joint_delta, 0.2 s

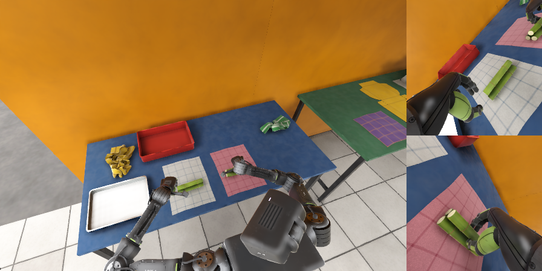R joints 57 26 -63 104 20 -105 50, 524 -149 846, -1 -35 -94, 100 -5 0, 23, tips 15 28 124, 24 65 125, 6 66 125, -10 43 56, -22 42 50. L joints 61 73 -58 122 65 -60 31, 469 271 921, 9 -3 -100, -94 32 -10, 31, tips 15 -24 124, 23 -70 125, 6 -70 125, -10 -40 66, -22 -39 59. Torso joints 353. Base. Camera -52 249 1909, 64 -19 -74, -30 -95 -2

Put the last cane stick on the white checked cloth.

R500500500499500500500505t500497500i500503500m500504500r500499500l501499500 L500500500500500500500501t500500500i500501500m500501500r500500500l500500500 B500500500
